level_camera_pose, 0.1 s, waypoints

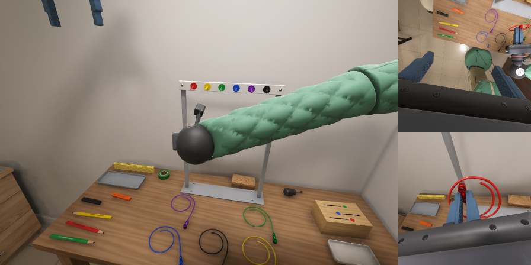R -25 292 543, -9 41 91, 100 0 9, 8. L -295 -40 520, 0 100 0, 98 0 -20, 110. Camera 650, 0 45 89, 100 0 0
R494573386491541591600500509008 L426490380500600500598500480110

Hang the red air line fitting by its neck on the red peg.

R491558388509518598600500490000
